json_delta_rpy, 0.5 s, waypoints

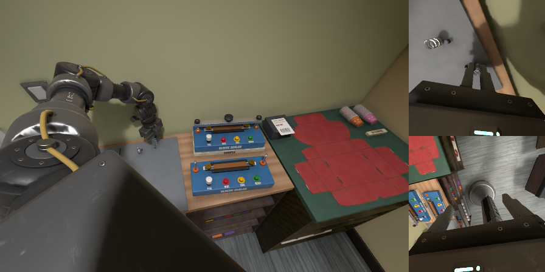R 370 -290 1365, 0 0 -100, -61 -79 0, 110. L 404 619 886, 0 0 -100, 98 17 0, 15. Head 40 49. Camera 110 50 1595, 51 42 -75, 64 -77 0

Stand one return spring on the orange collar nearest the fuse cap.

{"right": {"position": {"x": -0.1, "y": 0.0, "z": 0.0}}, "left": {"position": {"x": -0.2, "y": -34.1, "z": 43.0}, "rotation": {"roll": 0.0, "pitch": -0.1, "yaw": 1.4}, "grip": 0.08}}
